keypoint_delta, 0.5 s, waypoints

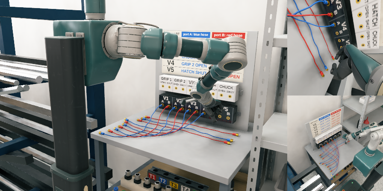R 362 468 1258, 45 88 -17, 34 1 94, 6, tips 17 32 107, 18 62 108, 7 43 74, -10 40 66, -22 39 60. Base. Camera 562, 0 26 97, 100 0 0

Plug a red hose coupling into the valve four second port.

R533562472475500473493501474t500500500i500500500m500500499r500500499l500500500 B500500500
